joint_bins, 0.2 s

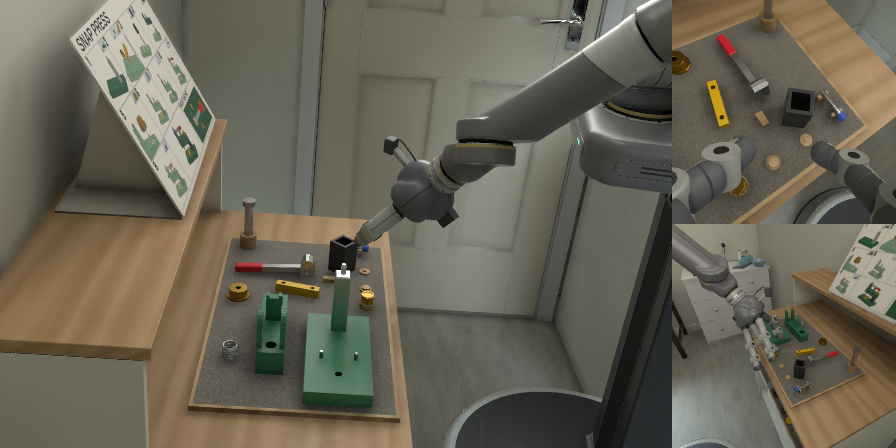R joints -98 58 -55 127 17 15 152, 481 212 896, 54 -34 -77, -45 -89 7, 45, tips 0 -35 176, 30 121 161, 0 33 178, -30 121 161. Torso joints 811. Camera 389 1464 1546, 11 -88 -46, -98 -17 7

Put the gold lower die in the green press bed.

140 121 141 123 129 121 120 76 128 128 128 128 128 129 128 128 128 128 128 129 128
